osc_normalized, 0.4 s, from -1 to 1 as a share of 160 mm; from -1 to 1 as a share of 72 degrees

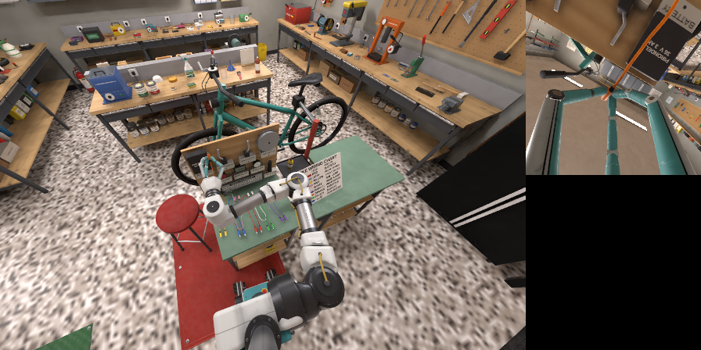R 623 64 540, 100 1 -7, -1 100 0, 5, tips 0 -19 198, 3 1 201, -4 0 200. Base. Camera 12 -26 1167, 57 -17 -80, -30 -95 -1

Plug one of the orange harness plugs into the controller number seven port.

[0.000, 0.000, 0.000, 0.000, 0.000, 0.000, 0.78, 0.000, 0.000, 0.000, 0.000, 0.000, 0.000, 0.000, 0.000, 0.000, 0.000, 0.000, 0.000]
